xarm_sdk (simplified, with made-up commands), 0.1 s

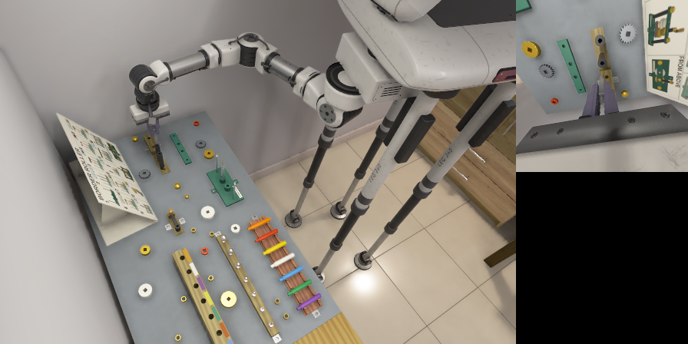R 771 -218 118, 0 0 -100, 97 23 0, 8. Base. Camera 761 652 1056, -25 -54 -81, -95 29 10
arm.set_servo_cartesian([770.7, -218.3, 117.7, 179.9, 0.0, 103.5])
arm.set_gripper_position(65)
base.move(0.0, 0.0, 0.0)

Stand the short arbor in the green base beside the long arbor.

arm.set_servo_cartesian([740.0, -185.7, 136.7, 180.1, -0.1, 103.5])
arm.set_gripper_position(3)
